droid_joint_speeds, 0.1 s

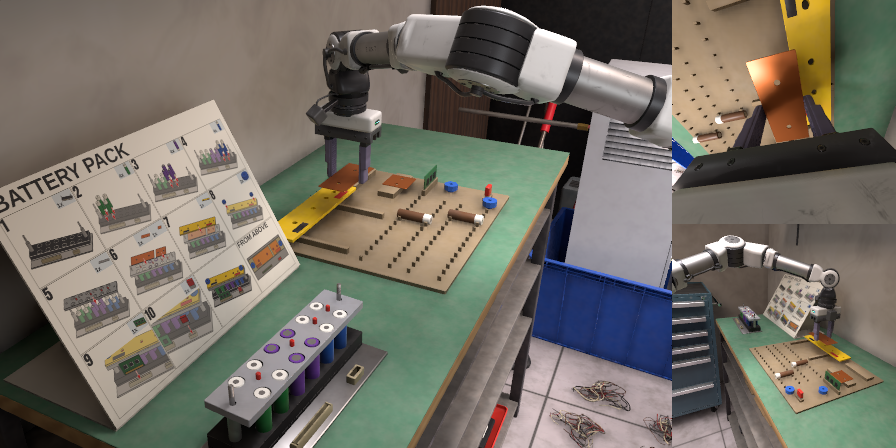R joints -25 110 109 77 65 76 -130, 836 -124 95, 1 -2 -100, 99 -10 1, 53. Torso joints 614. Base. Camera 445 924 557, 33 -83 -45, -93 -37 0

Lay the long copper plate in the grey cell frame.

[-0.75, -0.10, -0.34, 0.37, 0.26, 0.14, 0.24, 0.60, 0.012, 0.000, 0.000, 0.00]
